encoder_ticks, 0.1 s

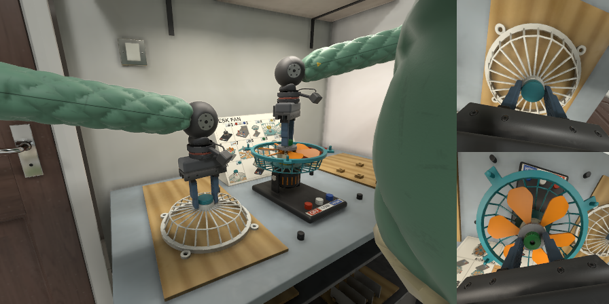R joints 90 42 -104 117 -96 78 -146, 665 -114 988, -1 0 -100, -67 75 0, 40. L joints 74 51 -101 125 68 -77 91, 573 177 874, 0 -1 -100, -24 97 -1, 44. Torso joints 768. Base. Camera 66 250 1139, 93 -26 -26, -28 -96 -3
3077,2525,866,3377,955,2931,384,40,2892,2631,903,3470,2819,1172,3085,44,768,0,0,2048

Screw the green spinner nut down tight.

3077,2524,867,3376,956,2932,388,17,2892,2631,903,3470,2819,1171,3085,31,768,0,0,2048
